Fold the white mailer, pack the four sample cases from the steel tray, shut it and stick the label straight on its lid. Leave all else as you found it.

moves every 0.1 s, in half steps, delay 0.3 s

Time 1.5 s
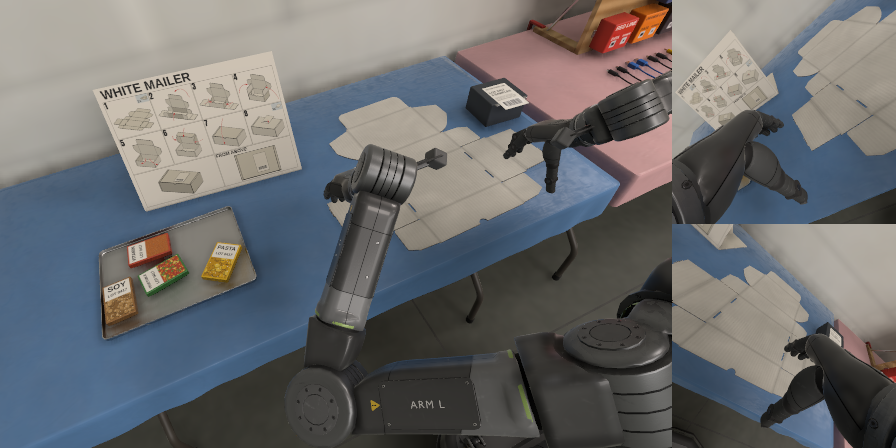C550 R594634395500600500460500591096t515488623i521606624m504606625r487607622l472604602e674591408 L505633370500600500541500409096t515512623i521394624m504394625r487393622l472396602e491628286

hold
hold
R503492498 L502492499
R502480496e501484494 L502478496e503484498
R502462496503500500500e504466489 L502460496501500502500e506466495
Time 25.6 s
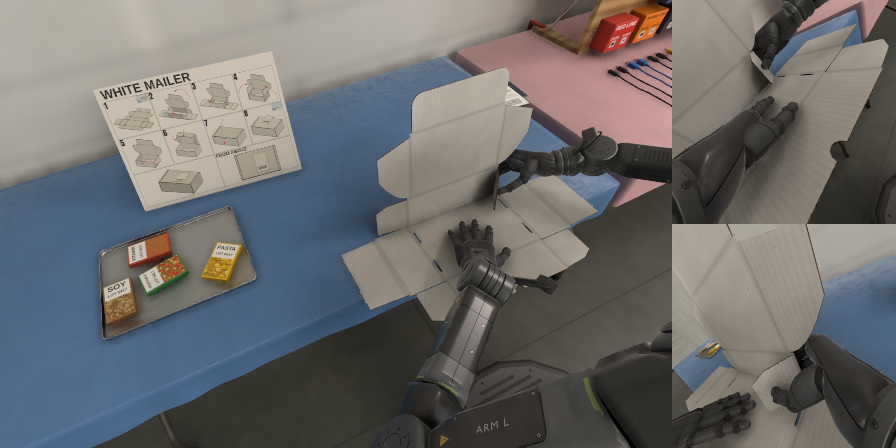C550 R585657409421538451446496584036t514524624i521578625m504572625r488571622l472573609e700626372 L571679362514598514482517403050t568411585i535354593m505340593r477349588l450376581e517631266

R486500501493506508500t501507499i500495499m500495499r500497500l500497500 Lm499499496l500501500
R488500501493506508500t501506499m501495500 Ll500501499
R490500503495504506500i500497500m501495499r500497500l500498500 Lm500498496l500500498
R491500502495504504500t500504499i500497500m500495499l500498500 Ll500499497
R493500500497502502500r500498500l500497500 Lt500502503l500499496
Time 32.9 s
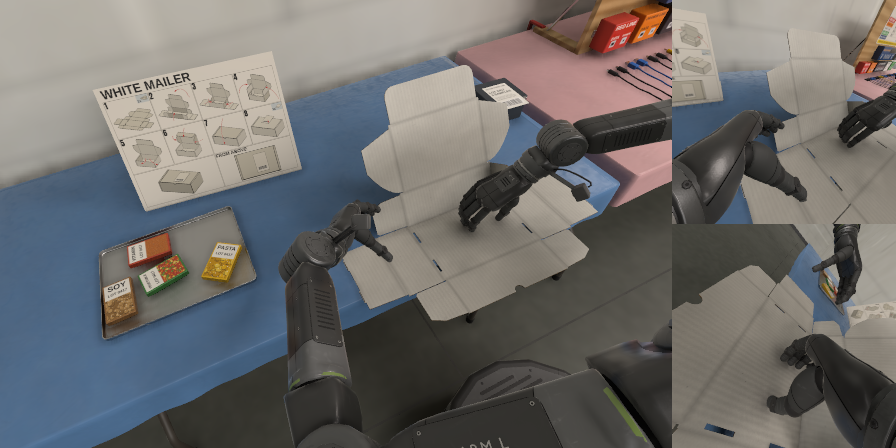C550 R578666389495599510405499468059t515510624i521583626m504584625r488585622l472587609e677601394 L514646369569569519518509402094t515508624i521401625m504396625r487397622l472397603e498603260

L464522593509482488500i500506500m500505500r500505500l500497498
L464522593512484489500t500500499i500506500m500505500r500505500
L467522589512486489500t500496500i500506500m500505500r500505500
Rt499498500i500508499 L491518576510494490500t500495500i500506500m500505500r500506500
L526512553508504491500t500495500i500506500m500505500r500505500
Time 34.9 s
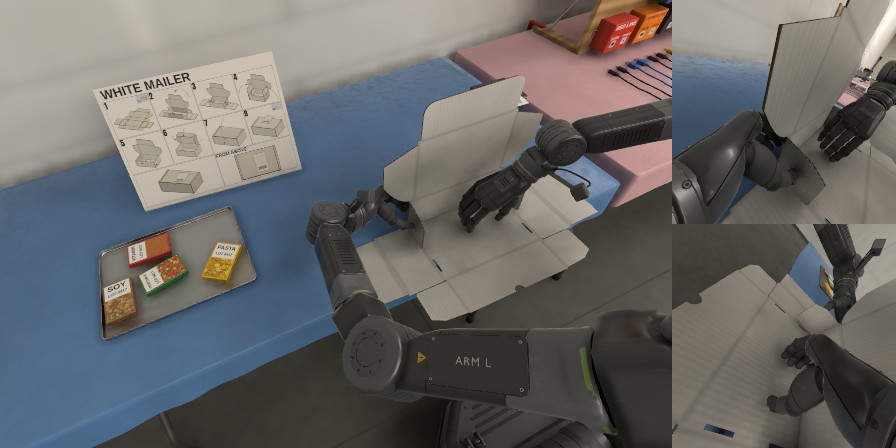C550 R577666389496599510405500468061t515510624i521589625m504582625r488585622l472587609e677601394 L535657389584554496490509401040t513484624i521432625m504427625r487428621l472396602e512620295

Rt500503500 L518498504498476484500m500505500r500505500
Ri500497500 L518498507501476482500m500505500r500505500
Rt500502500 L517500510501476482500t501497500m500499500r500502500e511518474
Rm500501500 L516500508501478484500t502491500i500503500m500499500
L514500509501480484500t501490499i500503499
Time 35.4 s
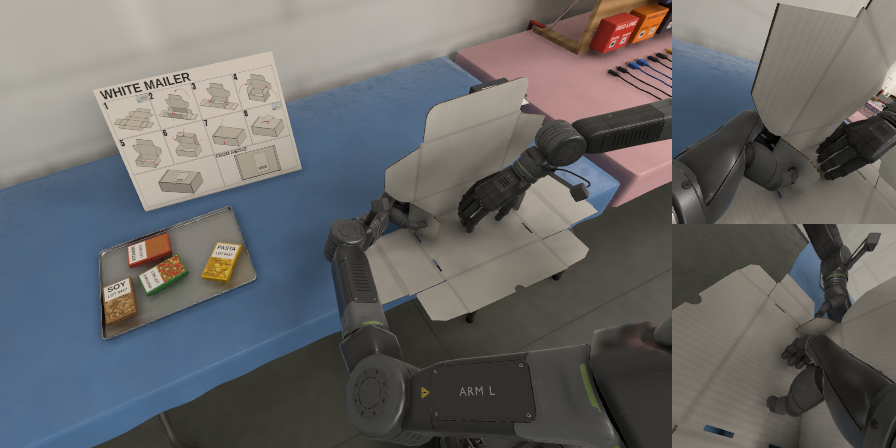C550 R577666389496599510405500468061t515510624i521588625m504583625r488585622l472587609e677601394 L539657389588545514513505401036t514484624i521430625m504434625r487435621l472396602e512625284

L513500510502484486500i500504499m500503499r500501500
L512500509500490487500t501494499i500506499m500504499r500502500
Rt500503500 L509498508500492490500i500506499m500504499
Rt500504500 L508498511500494490500t501494499i500507499m500503499r500502500
L510498510498494491500m500503500r500502500
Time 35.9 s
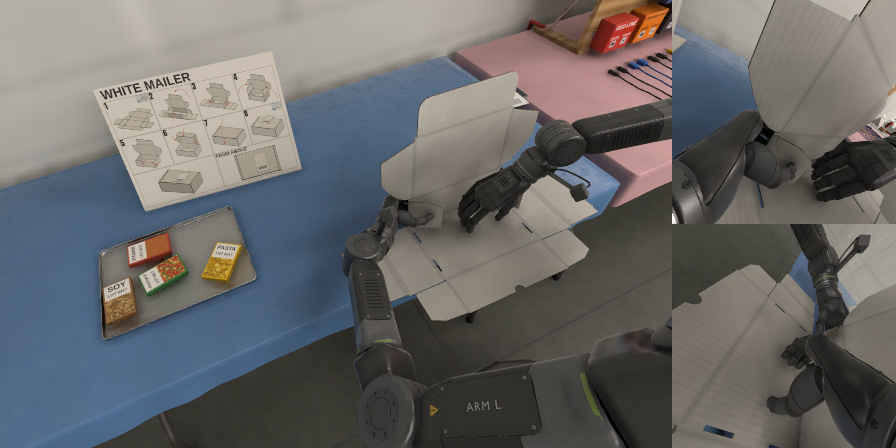C550 R577666388496599510405500468062t515509624i521588625m504584625r488585622l472587609e677601394 L542657392590532530530503405026t514475623i521433625m504435625r487437621l472396602e516629279

L508500507500496493500t500495499r500502500
L505500504499498496500t500499500i500501500r500502500
Rt500503500 L502500503500498497500t500503501r500502500
Rt500502500 L502498503r500502500
hold
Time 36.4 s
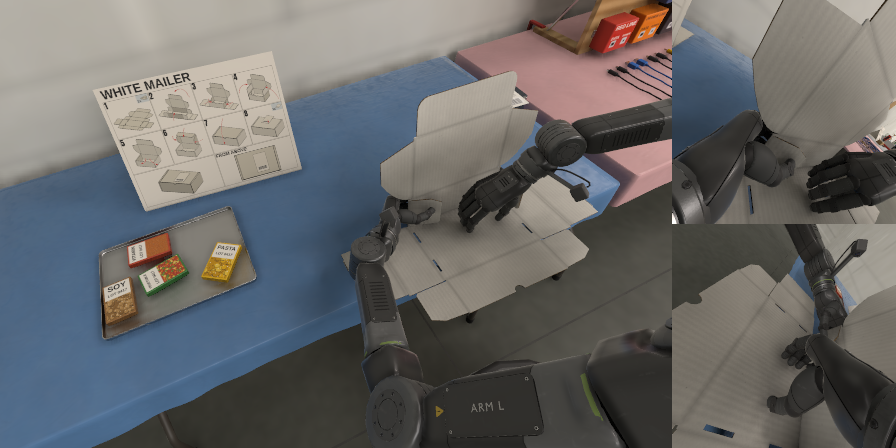C550 R577666389496599510405500468062t515510624i521589625m504584625r488585622l472587609e677601394 L544657394591525534535500406016t515470623i521439624m504440624r488440621l472396602e518632280

Lt499500500
hold
Ll500501501
Rt500502500 L502498499i500500501l500500501
L501498494498500501500t501500500i500499500
L501496492500500503500t501501500m500499500r500499500l500500499
Rt500501500 L500496490500500503500t500502500i500499499m500498500r500498500l500498498
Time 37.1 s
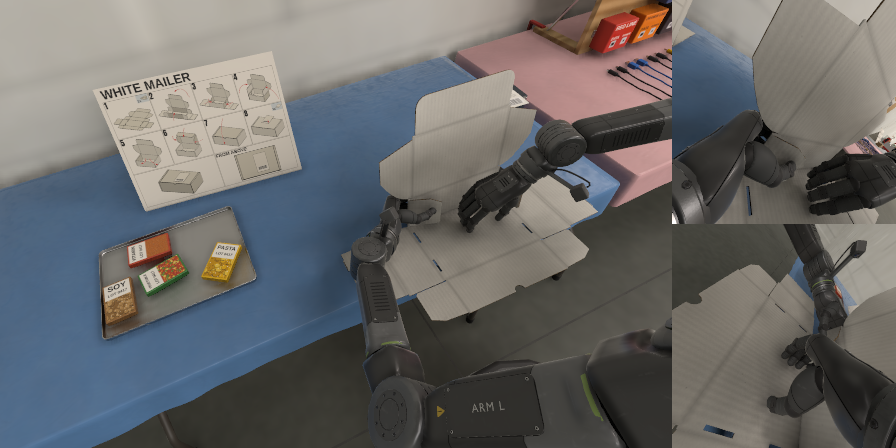C550 R577666388496599510405500468062t515509624i521589625m504584625r488585622l472587609e677601394 L544657394591524535536500407019t514473624i521438624m504440624r488443621l472396602e519632280

L489494486498502507500t500503500i500498500m500498500r500498500l500498499
L475492479496504511500t500504500i500497500m500497500r500497499l500498499
L463490473495504516500t501511500i500489500m500487499r500486500
L459490471494504519500t501518500i500480500m500479499r500478499l500499499
L454484472492508523500t501522500i500477500m500476499r500472498
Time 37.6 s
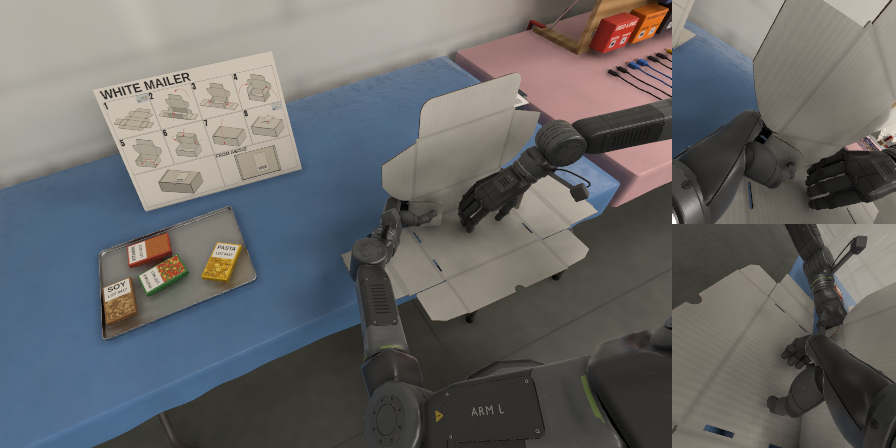C550 R577666389496599510405500468062t515509624i521589625m504584625r488585622l472587609e677601394 L543656392590527534535500406025t514476624i521435625m504436625r487439622l472397603e517631277

Ri500498500 L451478474490510527500t500519500i500481500m500480500r501483500
R508496501 L452474468493512530500t500515500i500486500m500484500r500483500e455442483
R508474501 L459476458496514528500t500508500i500490500m500491501r500491500e462446476
R504448502i500498501 L473476440503516525500t500502500i500495500r500493500
R503436500t500499500i500497500 L492480419508520521500i500499500r500498500
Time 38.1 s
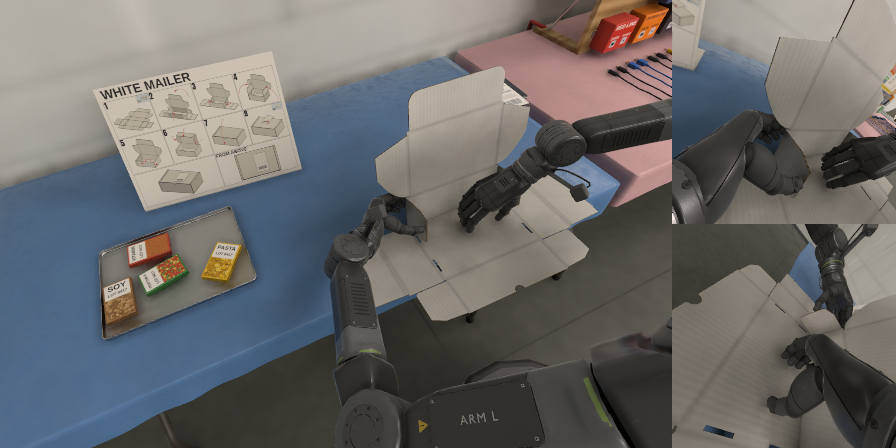C550 R577666388496599510405500468062t515509624i521588625m504584625r488585622l472587609e677601394 L532653385585545527530500405075t515500624i521409625m504410625r488410621l473398604e508621273

R502450499i500497500 L503482403513524520500
R502476499i500498500 L506482401514524519500t500499500
R502494499 L505486426512518513500
L505492466
L502496493500504500500
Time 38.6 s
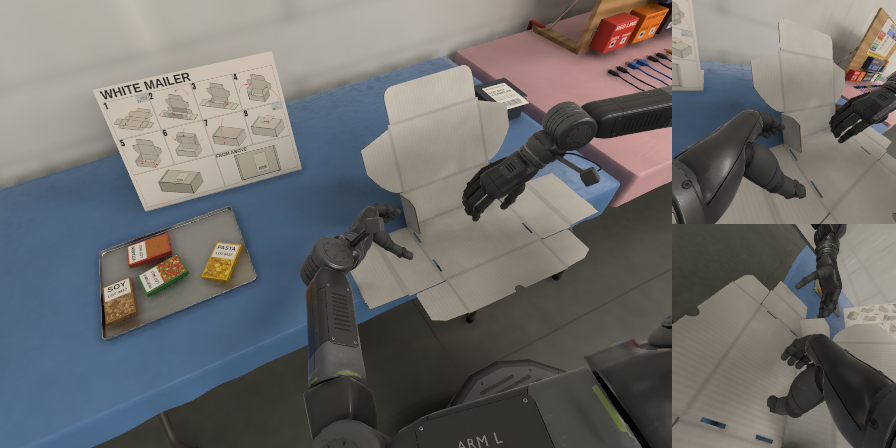C550 R578656389497599510405500468060t515510624i521585625m504584625r488585622l472587609e678596396 L526649367576563516514509401091t515506624i521400625m504401625r488400622l473399604e501609259

L501498502
hold
hold
hold
hold
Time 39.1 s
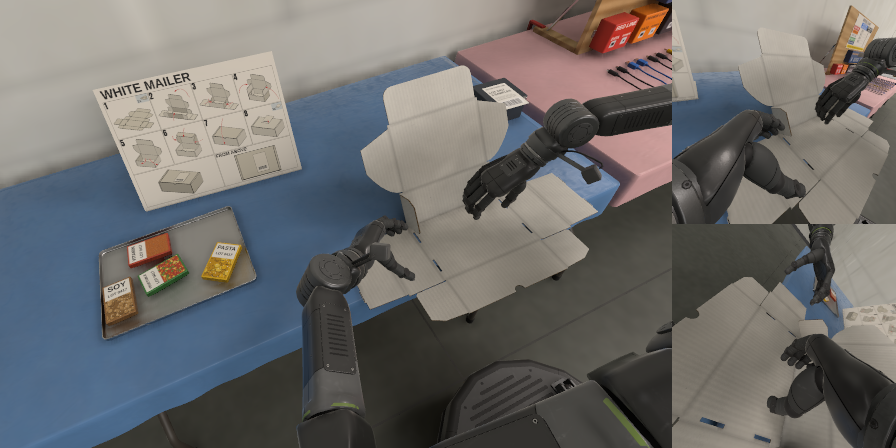C550 R578655389497599510405500468060t515510624i521584625m504584625r488585622l472587609e678596396 L526647357574567513505514401090t515505624i521400625m504401625r488400622l473399604e501605252

R503496498 L503498498
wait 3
L502498499
Lt500505499i500494498m500497499r500499500
Lt500515495i500484492m500488495r500493497l499495497
Lt500524489i500475486m500479490r500483492l498490494
Lt500524486i500477485m500477488r500479489l497482486
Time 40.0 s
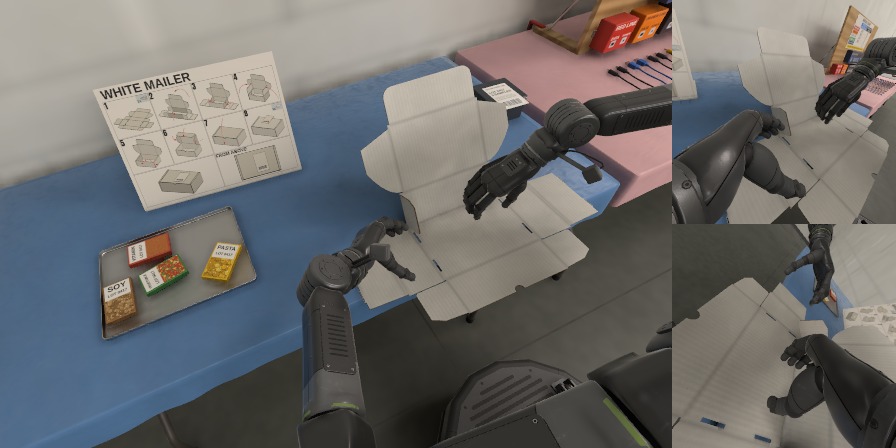C550 R578655389497599510405500468060t515510624i521584625m504584625r488585622l472587609e678595396 L526648357574566513505514401090t515505624i521400625m504401625r488400622l473398604e501605252

Lt500517487i500485489m500480487r500480488l497481483
Lt499508492m500489492
Lt500503496r500491493
Lt500501498l500497497
Lr500497498 B499501500
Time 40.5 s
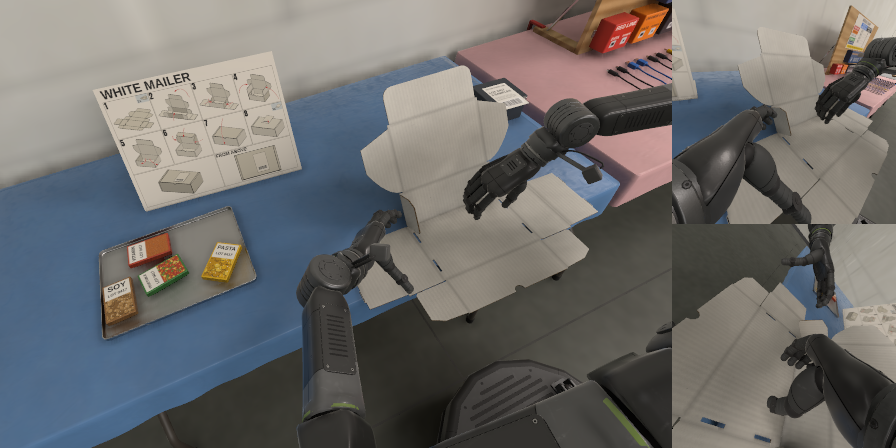C550 R578655389497599510405500468060t515510624i521584625m504584625r488585622l472587609e679595396 L526648357574566513505514401096t515533610i521373609m504375613r488378611l470382591e501605252

B490505498
B477513496
B464520493
B458524492
R500496493 B460523493
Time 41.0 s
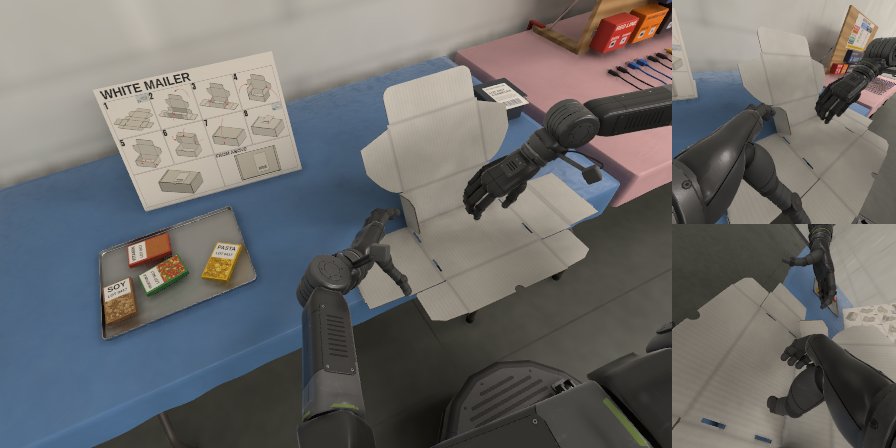C550 R578656388497600509405500468060t515510624i521584625m504584625r488585622l472587609e679595394 L526648356574566512504513401096t515536606i521371607m504370609r488369604l470376585e500605251

B469518495
B483509497
hold
hold
hold
